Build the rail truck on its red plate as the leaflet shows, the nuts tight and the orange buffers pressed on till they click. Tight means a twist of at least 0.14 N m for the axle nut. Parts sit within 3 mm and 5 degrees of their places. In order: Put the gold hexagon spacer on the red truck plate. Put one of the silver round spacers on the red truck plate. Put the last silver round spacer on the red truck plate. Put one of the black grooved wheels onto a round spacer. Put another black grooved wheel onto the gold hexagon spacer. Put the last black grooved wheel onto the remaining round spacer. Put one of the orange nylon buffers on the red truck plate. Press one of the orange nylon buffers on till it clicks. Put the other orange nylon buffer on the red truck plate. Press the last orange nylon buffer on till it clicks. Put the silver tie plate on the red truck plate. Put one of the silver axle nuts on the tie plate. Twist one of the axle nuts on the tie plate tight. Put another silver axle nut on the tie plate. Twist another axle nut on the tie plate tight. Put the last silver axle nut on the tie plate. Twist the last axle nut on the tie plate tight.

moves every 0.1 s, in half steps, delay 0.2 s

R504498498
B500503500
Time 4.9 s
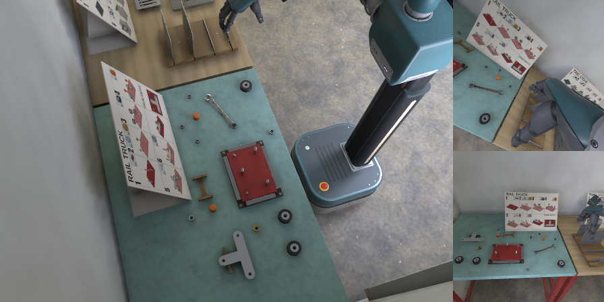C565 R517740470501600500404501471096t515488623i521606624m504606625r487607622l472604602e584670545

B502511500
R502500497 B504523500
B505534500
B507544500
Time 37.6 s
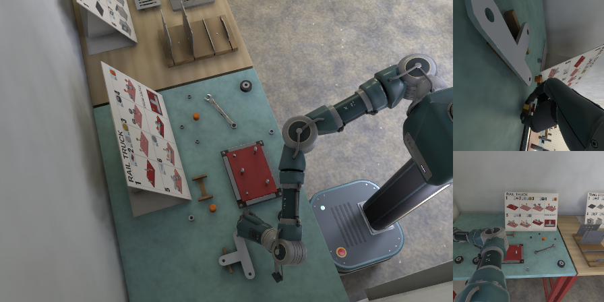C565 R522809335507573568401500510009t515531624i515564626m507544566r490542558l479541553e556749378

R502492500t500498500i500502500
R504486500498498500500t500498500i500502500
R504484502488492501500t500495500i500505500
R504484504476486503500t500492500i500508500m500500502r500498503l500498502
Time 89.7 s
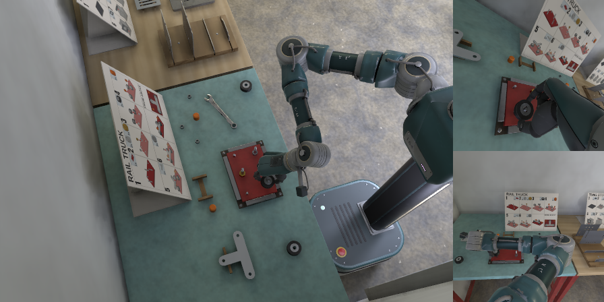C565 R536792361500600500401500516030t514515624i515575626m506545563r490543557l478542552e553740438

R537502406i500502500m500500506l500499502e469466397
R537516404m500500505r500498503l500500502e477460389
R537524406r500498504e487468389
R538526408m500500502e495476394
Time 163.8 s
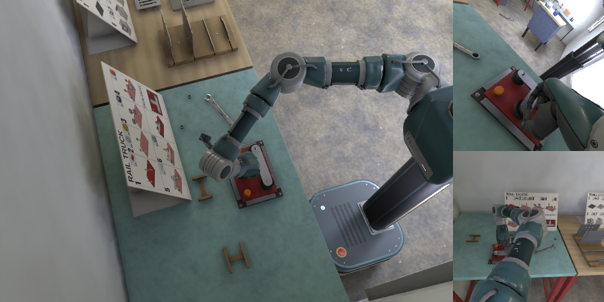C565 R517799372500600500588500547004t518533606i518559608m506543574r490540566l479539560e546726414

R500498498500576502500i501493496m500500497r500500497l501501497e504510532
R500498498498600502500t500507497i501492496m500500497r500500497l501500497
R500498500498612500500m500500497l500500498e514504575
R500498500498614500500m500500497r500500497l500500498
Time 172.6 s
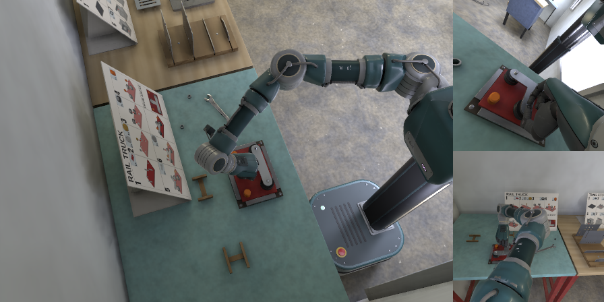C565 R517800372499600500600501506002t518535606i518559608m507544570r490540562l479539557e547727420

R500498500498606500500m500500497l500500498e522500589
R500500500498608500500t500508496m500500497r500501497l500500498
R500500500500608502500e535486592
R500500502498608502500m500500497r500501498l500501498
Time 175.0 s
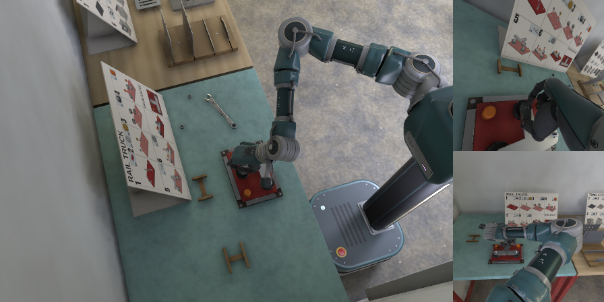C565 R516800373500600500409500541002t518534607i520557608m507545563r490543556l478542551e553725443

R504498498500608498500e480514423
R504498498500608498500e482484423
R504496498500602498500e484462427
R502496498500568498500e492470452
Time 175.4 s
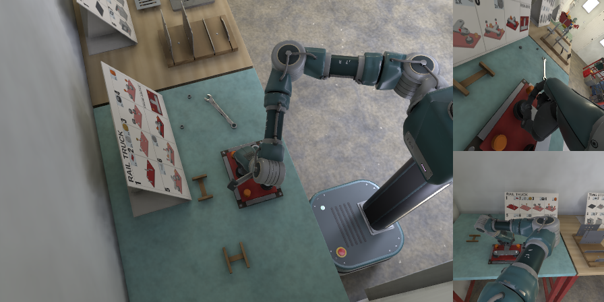C565 R517800373499600500475500597002t517534606i520557608m507545563r490543556l478542551e547728423

R502496498500528500500
Rt503508496
hold
R502496500t503507497i500493495
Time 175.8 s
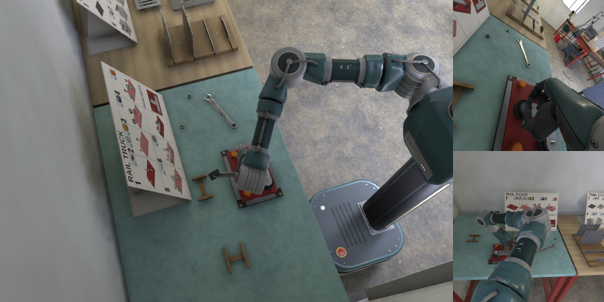C565 R517800373499600500505500600002t517534606i520557608m507545563r490543556l478542551e546724417

Rt501503499i500497498e498494494
Rt499500500i501500500
R502496500500496500500t499499500i501501500e498484496
R502498500500484500500t499498500i500502499e500478496
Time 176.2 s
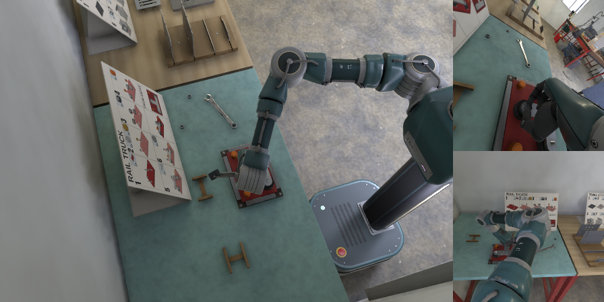C565 R517800373499600501505499600003t518534607i520558609m507545563r490543556l478542551e546723417

R502498500500450500500t500497500i500502500
R502500500500414498500t500497500i500503500
R502500502502396498500t500498500
R500498502502390500500t500500499i499503500m500499503r500499502l500499501
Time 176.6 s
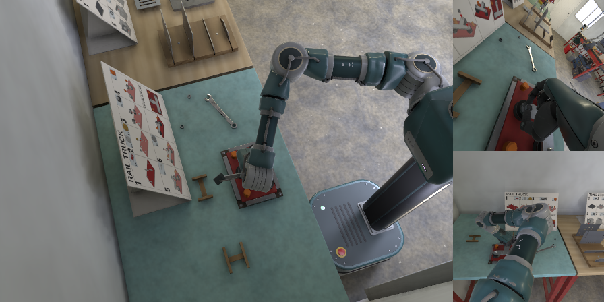C565 R517800373500600500470500595007t517530607i520560608m507545563r490543556l478542551e547718420

R500498500500390500500m500499506l501498504
R500498498500392500500l501498504e526474581
R500500498500392500500m500500504r500500502l501499504
R502500498500390500500i499500499m500500503l501499503
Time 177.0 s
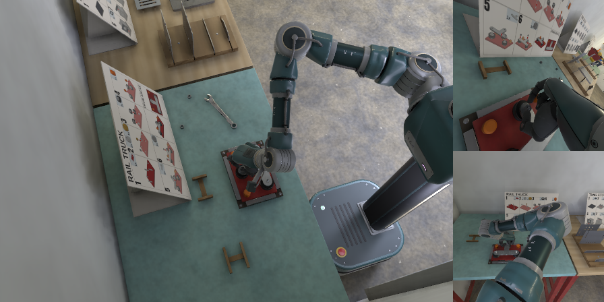C565 R516800373500600501410500544008t517530606i519563608m507544568r490542558l478540554e551713435

R502498498500390500500m500500503r500500502e545514596
R500498498500392500500m500500503r500500502l500500502
R498498498498406500500m500500503r500497504l500500502
R500500498498420500500r500498504
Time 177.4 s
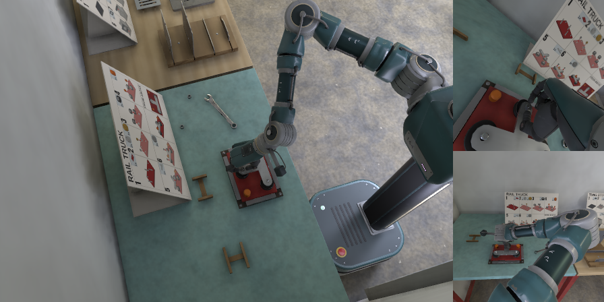C565 R516800373500600502406501465008t517530606i518563608m507544572r490542560l479539557e559714453

R500500496498430498500r500498503l501500502
R500498498498442498500r500500502e499454486
R498496498498454500500r500500502
R498496498500462502500e498488492
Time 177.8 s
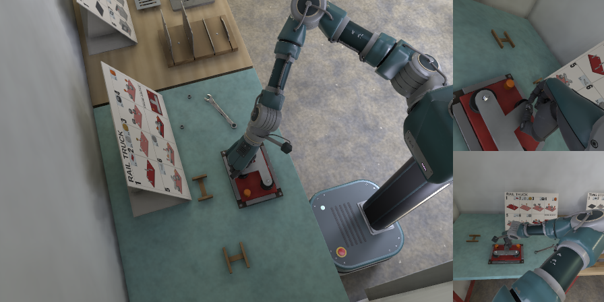C565 R516800373501600501437501422008t517530606i518563608m507544574r490540565l479539559e561707454

R500498498500464502500
R504500498500462500500e505554524
R504500498500458500500
R504500498502446500500e501574514
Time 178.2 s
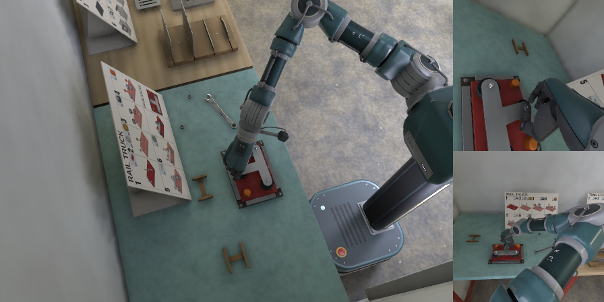C565 R515800373500600501457500410008t517530606i518563608m507544574r490540566l479539560e561706454

R504498496502432500500
R504500498500422500500
R504498496500408500500e472536453
R506500496500396500500
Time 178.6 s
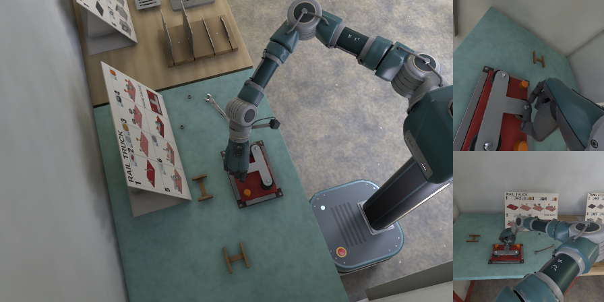C565 R515800372500600501506501400008t517530606i518563608m507544574r490540566l479539560e560723455

R506498494500390500500e456518410
R506500498502390500500
R504498498504390500500
R506500500504390500500e469506395
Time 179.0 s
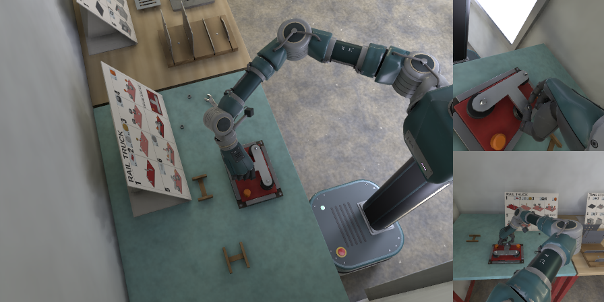C565 R516799372499600499575500434008t517530606i518563607m507544574r490540566l479539560e551727438

R504498500504390502500
R504498500504390502500e484492413
R504498502504390502500
R502498502504400502500
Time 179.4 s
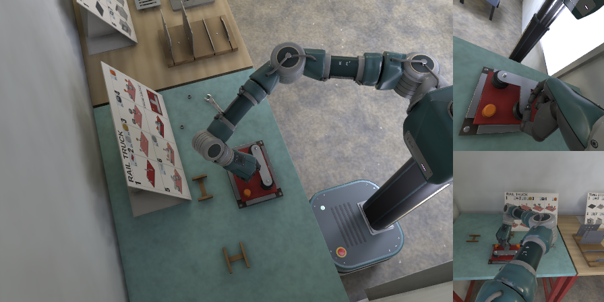C565 R517800372500600499600500508008t517530606i518563608m507544574r490540566l479539560e547727420

R502498502504438502500
hold
R500498502502496502500
hold
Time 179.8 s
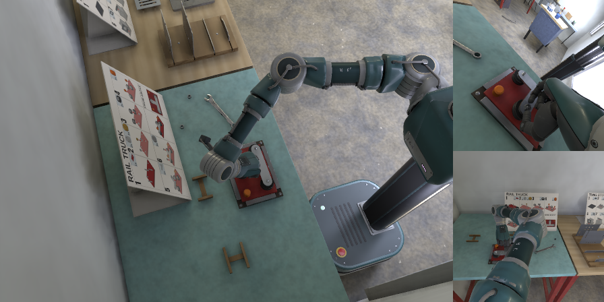C565 R517800372500600500585500553008t517530606i518563607m507544574r490540566l479539560e546726414

hold
R502500498t500503500i500497500
R502502498500502502500t500505500i500495500
Re500496496
R504500500500502500500i500495500
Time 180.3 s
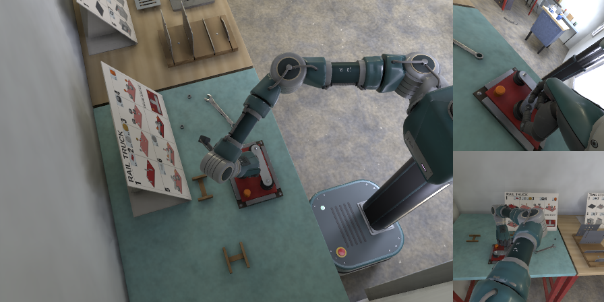C565 R517800372500600501585500553006t517532606i518562608m507544574r490540566l479539560e546726414

R504498500500502500500t500498500i500499500
R502498500500506500500t501501498i501497498m500500499r500501499l500500499
R502500498500524500500t501505497i501495497m500500497r500500497l500500497
R502500498500548500500t501508496i501493496
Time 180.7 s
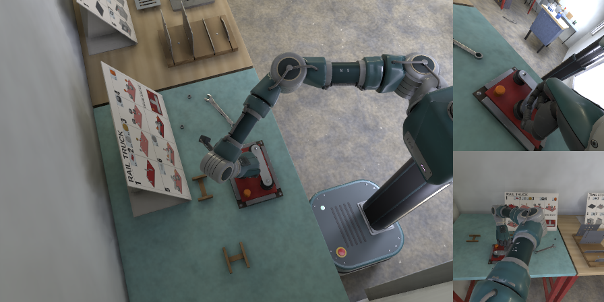C565 R517800372500600500586500551004t517533606i518559608m507544574r490540566l479539560e546725414

R500498498498576502500m500500497r500500497e501512530
R500498498498600502500t501508497i502492496m500500497r500500497l501501498
R500498498498610500500m500500497l501501498e511506570
R500500500498614500500m500500497r500500497l501501498
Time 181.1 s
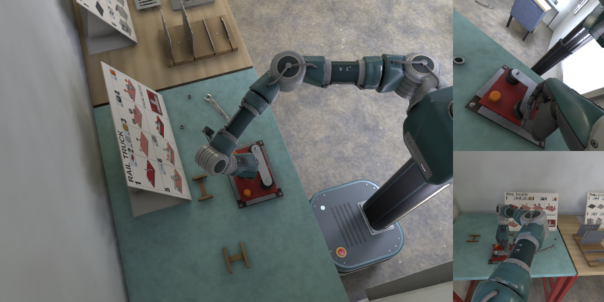C565 R517800372499600501599501511002t518534605i518558608m507544570r490540562l479540557e547727421

R500500500498614500500m500500497l500500498
R500500500498614500500t500507497m500500497r500501497l500500498e535496600
R500498502498614502500
R500498502498612502500m500501497r500501498l500501498e545480592
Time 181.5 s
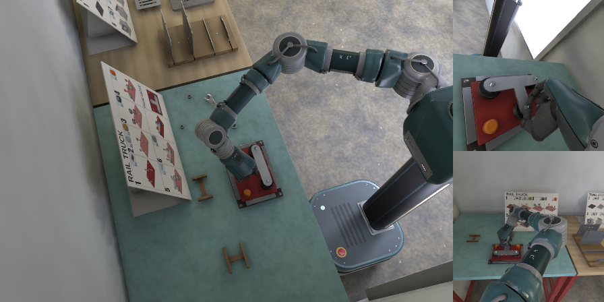C565 R516800372500600501575500434002t518534606i519558608m507544566r490540559l479540554e552727440

R502498502498602502500
R502500502498590502500
R502500502498578502500r500501499l500501499e521458529
R502498500498562500500
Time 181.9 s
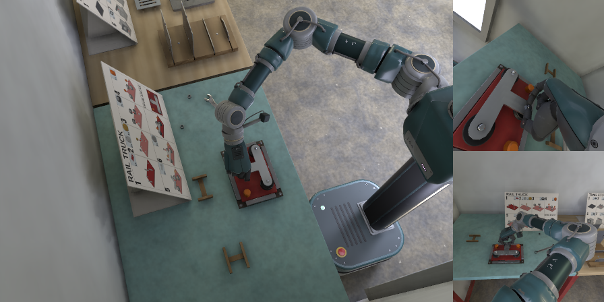C565 R516800372500600501506501400002t518535606i519558608m507545563r490541557l478541552e560722456

R502498500500550500500e502448496
R502498500500544502500r499502499
R502498500500542502500e500462492
R504500500500544500500e502492502
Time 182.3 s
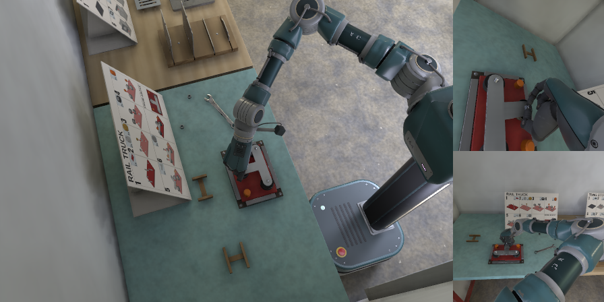C565 R515800372500600500463500407002t518534606i520558608m507545563r490542556l478542551e561711456

R504500500500550498500e505526512
R504500500500554498500e509550524
R504500500500556500500e507562518
R504500500500562502500e500560508
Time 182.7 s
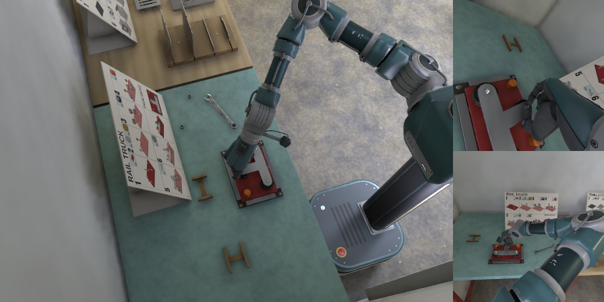C565 R516800373500600500438500422002t518534606i519558608m507545563r490543556l478542551e562711457

R504498500500580502500
R504498500498600500500
R504498500498610500500
R504498498500612500500
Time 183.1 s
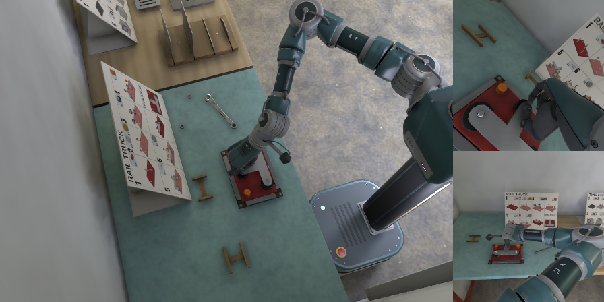C565 R516800373500600500405500469002t518534606i520558608m507545563r490543556l478542551e560725455

R504498498500614500500e455516408
R504498498500614500500e461510408
R504498498500614500500
R504500498500614498500e476512415
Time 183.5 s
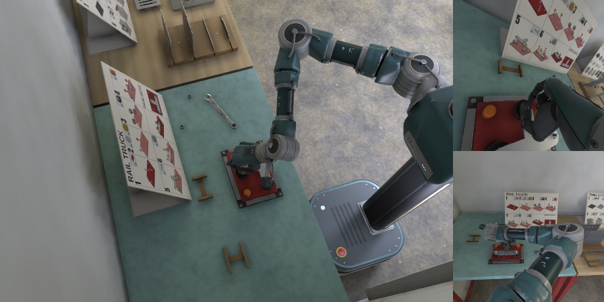C565 R516800373499600499413500549003t517534606i520558608m507545563r490543556l478542551e551729438

R506500498500614498500t502508496e478478417
R504498496500606498500e482460425
R504498496500568498500e492470454
R502498498
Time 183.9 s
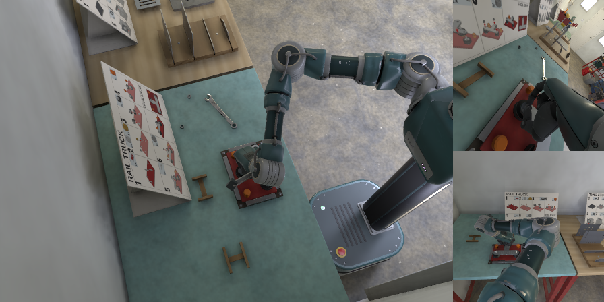C565 R517800373499600500477500597003t518534606i520558608m507545563r490543556l478542551e547727421

hold
hold
R502498498500502500500t501506498i500494497
Rt500502499i500498499e500488496
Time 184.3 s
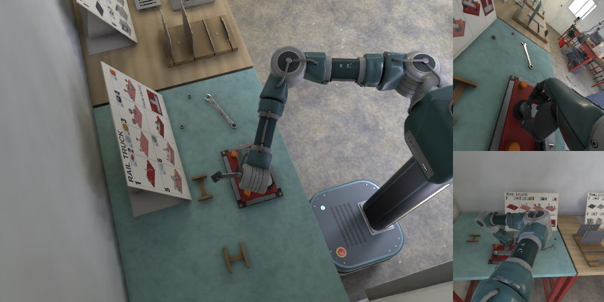C565 R517800373499600500497500600003t518534606i519558608m507545563r490543556l478542551e547726419

R502498500500494500500t500499500i500501500
R502498500500480500500t500498500
R502500502500446500500t500497500i500502499e501474520
R500498502500412500500t500497501i500502500
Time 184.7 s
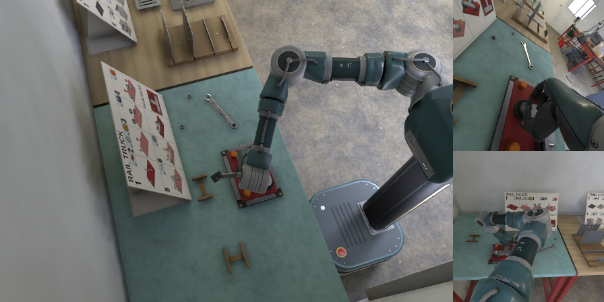C565 R517800373499600501494499600004t518533606i519559608m507545563r490543556l478542551e547724419

R502496500502394498500t500498500i500503500
R502498500502392500500t500498499i500502500
R500500500500390500500t500499499
R500500500500390500500t500501500i500501500m500499505r500498504l501498503e530480587
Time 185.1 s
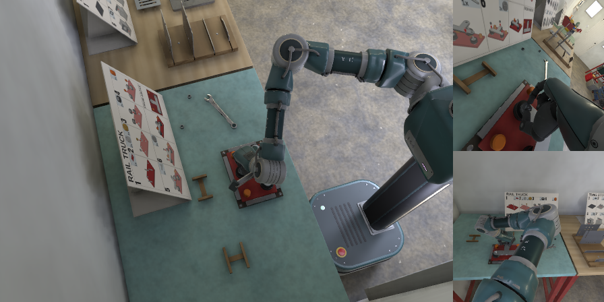C565 R517800373500600501435500576009t518530607i519561608m507545563r490543556l478542551e549717429

R500498498500392500500i499501500m500499506l501497504
R500498496500392500500m500500506r500498507l500499503
R500498496500390500500m499500506r500500504l501498503
R500500498500394500500m499500505r500500502l501498503e535482558
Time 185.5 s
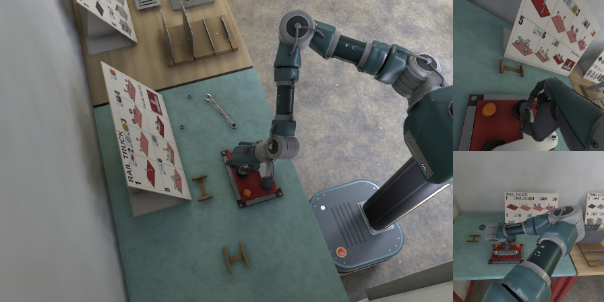C565 R516800373500600501400500506008t518530606i519563608m507544568r490541559l478540554e556714447

R500498498498410500500r500500502
R500498496498428500500m500500502r500500502l500500502
R502500498498438500500r500500502
R500498498498446500500r500500502
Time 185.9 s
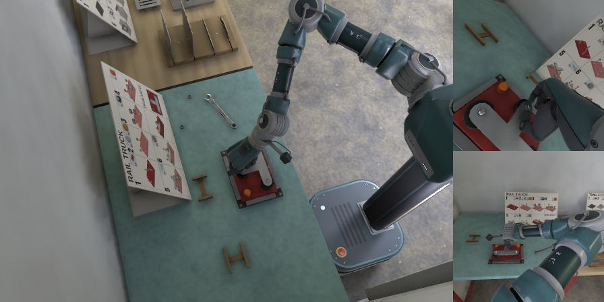C565 R516800373500600501421501439008t518531606i518563608m506544573r490541563l479538557e561709455

R498496500500458500500l500501501e493456470
R498496498500466502500
R502498496500468502500
R504500498500466500500e506566532
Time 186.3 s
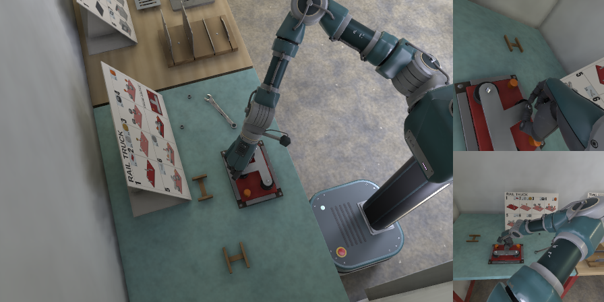C565 R515800373500600500448500415008t518531606i518563608m506544574r490541565l478539559e560702451

R506500498500466498500l501500501
R504500498500466500500e507564524
R504498496502450500500e501576512
R504500498502430500500
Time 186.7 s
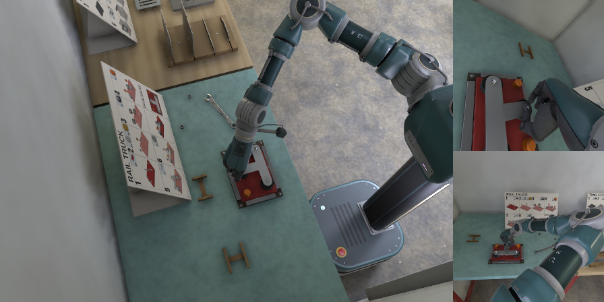C565 R515800373500600500467500406008t518531606i518563608m506544574r490541566l478539559e561711455

R504500498500414500500e483566471
R504498494500400500500
R504500496500392500500e460530422
R504498496500390500500
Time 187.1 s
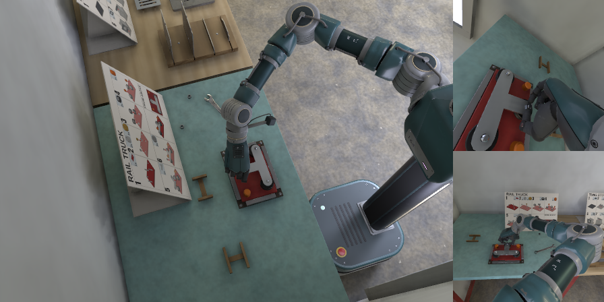C565 R516800372500600500523501403008t518531606i518563608m506544574r490541566l479539560e557727451

R506498498502390500500
R506498498504390502500e465500396
R506498498504390502500e473486399
R504496500504390502500
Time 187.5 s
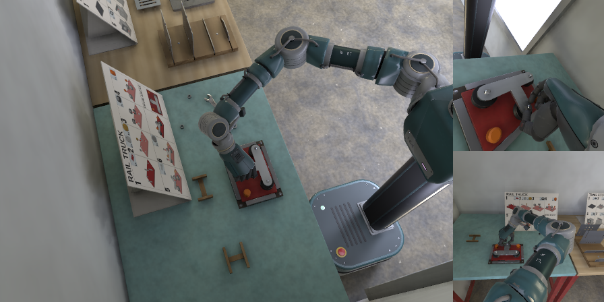C565 R516800372500600499586499449008t518531606i518563608m506544574r490541566l479539560e549730431

R502498502504390502500e486488419
R502498502504390502500t499500500
R502496502504402502500e496478454
R502498502504442502500
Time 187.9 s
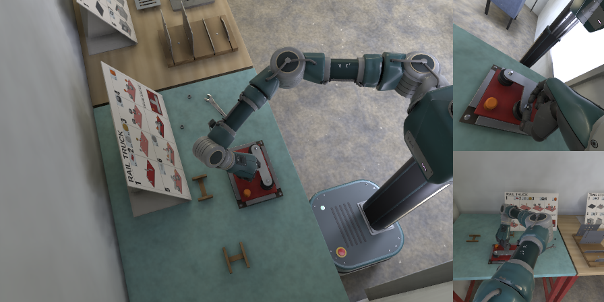C565 R517800372501600499596500527008t518531606i518563608m506544574r490541566l479539560e546727416

hold
hold
R500498500500500502500
R502498498
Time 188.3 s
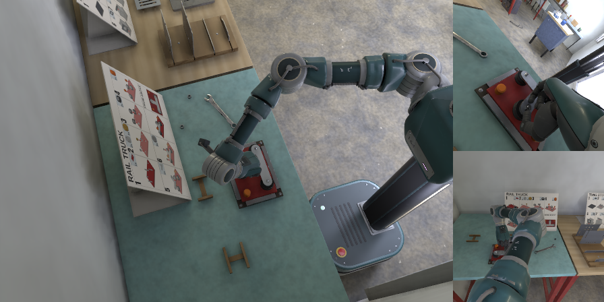C565 R517800372501600500581500559008t517531606i518563608m506544574r490541566l479539560e546725413

hold
Rt500504500i500496500
Rt500505500i500495500
R504500500502502502500i500495500
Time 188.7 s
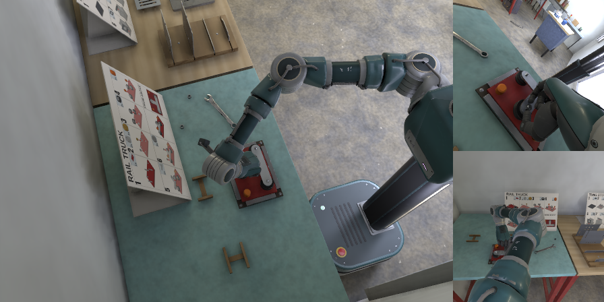C565 R517800372500600500581500559007t517531606i518562608m506544574r490541566l479539560e546725413

Rt500498500i500495500
R504498500500502500500t500500499i500498499
Rt501504497i501496497m500500498r500500498l500500498
R502500498500508500500t501508496i501494496m500500497r500500497
